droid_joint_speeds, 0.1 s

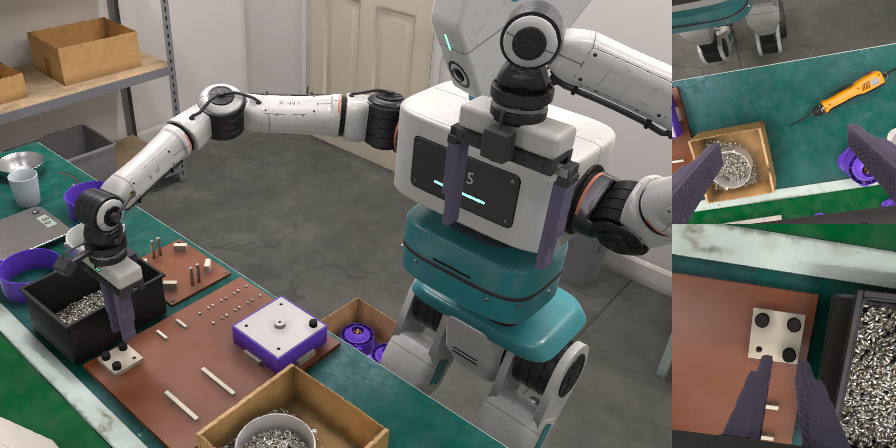R joints 96 46 -115 60 -75 75 10, 563 -416 70, -1 0 -100, 2 -100 0, 24. L joints 148 38 -100 100 -41 108 -115, 322 169 448, 0 0 -100, 0 100 0, 128. Torso joints 324. Base. Camera 997 519 928, -61 -57 -54, -69 72 3

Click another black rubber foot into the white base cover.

[-0.02, -0.01, 0.01, -0.05, 0.01, 0.00, -0.03, 0.81, 0.00, 0.00, 0.00, 0.00, 0.00, 0.00, 0.00, 0.00, 0.000, 0.000, 0.000, 0.00]
